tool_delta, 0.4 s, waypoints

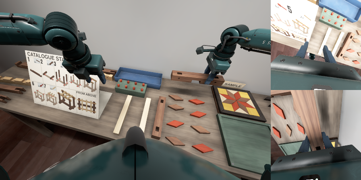R 353 372 413, 1 100 1, 18 -1 98, 40. L -154 298 321, 4 96 29, 99 -1 -11, 51. Base. Head 0 48. Camera 1352, 0 74 67, 100 0 0

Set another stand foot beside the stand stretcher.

R491437379501501500490 L499637572498505508500 E500499
